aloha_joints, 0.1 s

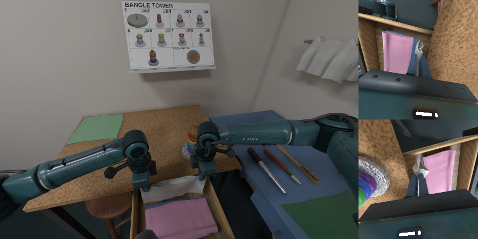R joints 79 45 -95 116 -102 82 -18, 389 -161 835, 0 0 -100, -100 0 0, 5. L joints 65 23 -79 105 69 -97 169, 392 45 833, -1 1 -100, 100 0 -1, 8. Torso joints 359. Base. Head -12 35. Camera 116 -18 1304, 80 -17 -57, -21 -98 0
[1.140, 0.404, -1.380, 1.835, 1.204, -1.691, 2.946, 0.08, 1.386, 0.793, -1.660, 2.025, -1.788, 1.434, -0.314, 0.05, 0.359, 0.000, 0.000, 0.000, -0.208, 0.609]

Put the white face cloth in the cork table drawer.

[1.138, 0.405, -1.382, 1.835, 1.201, -1.689, 2.947, 0.07, 1.383, 0.793, -1.662, 2.025, -1.791, 1.432, -0.313, 0.04, 0.359, 0.000, 0.000, 0.000, -0.208, 0.611]
